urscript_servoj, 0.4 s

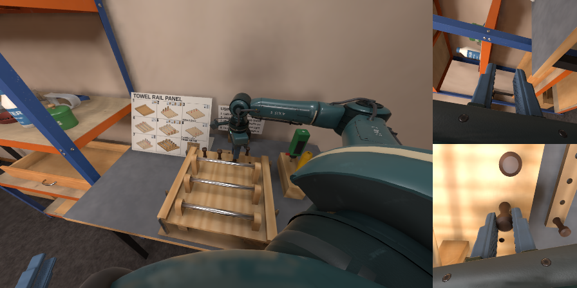R joints 73 74 -77 111 -96 88 -25, 404 -355 131, 0 0 -100, 88 -47 0, 19. L joints 20 73 -80 128 -74 -59 -146, 394 232 112, 97 -26 -1, -2 -1 -100, 24. Torso joints 361. Base. Head -35 40. Camera 98 -48 539, 63 -44 -64, -57 -82 0
servoj([1.2669, 1.2833, -1.3399, 1.9400, -1.6733, 1.5445, -0.4383]) # right
rq_move(210) # right
servoj([0.3474, 1.2685, -1.3985, 2.2357, -1.2981, -1.0213, -2.5475]) # left
rq_move(199) # left
set_torso([0.361])
set_base([0.000, 0.000, 0.0000])
set_head([-0.6119, 0.6982])

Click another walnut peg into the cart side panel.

servoj([1.2405, 1.2783, -1.3557, 1.9292, -1.6908, 1.5129, -0.4426]) # right
rq_move(254) # right
servoj([0.3496, 1.2679, -1.3971, 2.2381, -1.2918, -1.0189, -2.5530]) # left
set_torso([0.360])
set_base([0.000, 0.000, -0.0001])
set_head([-0.6095, 0.6983])
